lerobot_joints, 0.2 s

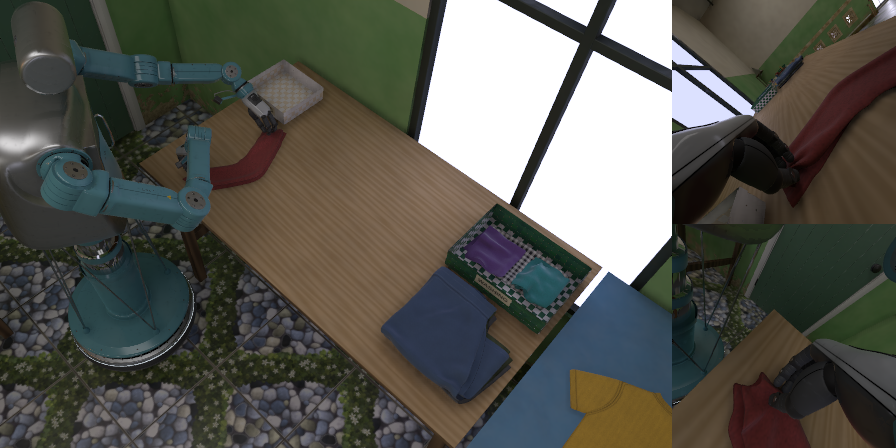R joints 60 9 -83 88 71 -66 -38, 351 67 30, 6 -14 -99, -36 92 -15, 11, tips 15 34 124, 21 60 125, 4 60 125. L joints 53 18 -34 42 87 -53 -76, 632 167 29, 18 -22 -96, -48 83 -28, 11, tips 16 -34 124, 21 -60 125, 4 -60 125. Torso joints 322. Base. Camera 304 -1265 1538, 22 53 -82, 94 -35 3
{"right_j1.pos": 59.7, "right_j2.pos": 9.3, "right_j3.pos": -83.3, "right_j4.pos": 87.8, "right_j5.pos": 70.7, "right_j6.pos": -65.5, "right_j7.pos": -38.4, "right_grip.pos": 11, "right_thumb_x.pos": 15.2, "right_thumb_y.pos": 34.2, "right_thumb_z.pos": 124.0, "right_index_x.pos": 20.8, "right_index_y.pos": 59.5, "right_index_z.pos": 125.4, "right_middle_x.pos": 3.7, "right_middle_y.pos": 59.8, "right_middle_z.pos": 125.3, "left_j1.pos": 53.1, "left_j2.pos": 18.2, "left_j3.pos": -34.1, "left_j4.pos": 41.5, "left_j5.pos": 87.2, "left_j6.pos": -52.5, "left_j7.pos": -75.5, "left_grip.pos": 11, "left_thumb_x.pos": 15.5, "left_thumb_y.pos": -34.2, "left_thumb_z.pos": 124.4, "left_index_x.pos": 20.8, "left_index_y.pos": -59.8, "left_index_z.pos": 125.2, "left_middle_x.pos": 3.8, "left_middle_y.pos": -59.9, "left_middle_z.pos": 125.4, "t1.pos": 322.4, "forward.pos": 0.0, "left.pos": 0.0, "turn_left.pos": 0.0}

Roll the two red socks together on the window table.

{"right_j1.pos": 59.4, "right_j2.pos": 9.2, "right_j3.pos": -83.3, "right_j4.pos": 87.8, "right_j5.pos": 70.6, "right_j6.pos": -65.1, "right_j7.pos": -38.5, "right_grip.pos": 20, "right_thumb_x.pos": 15.2, "right_thumb_y.pos": 27.2, "right_thumb_z.pos": 124.0, "right_index_x.pos": 20.8, "right_index_y.pos": 65.5, "right_index_z.pos": 125.4, "right_middle_x.pos": 3.7, "right_middle_y.pos": 65.8, "right_middle_z.pos": 125.3, "left_j1.pos": 53.3, "left_j2.pos": 18.5, "left_j3.pos": -34.7, "left_j4.pos": 41.8, "left_j5.pos": 86.5, "left_j6.pos": -52.8, "left_j7.pos": -74.3, "left_grip.pos": 20, "left_thumb_x.pos": 15.5, "left_thumb_y.pos": -27.2, "left_thumb_z.pos": 124.4, "left_index_x.pos": 20.8, "left_index_y.pos": -65.8, "left_index_z.pos": 125.2, "left_middle_x.pos": 3.8, "left_middle_y.pos": -65.9, "left_middle_z.pos": 125.4, "t1.pos": 322.4, "forward.pos": 0.1, "left.pos": -0.1, "turn_left.pos": 0.0}
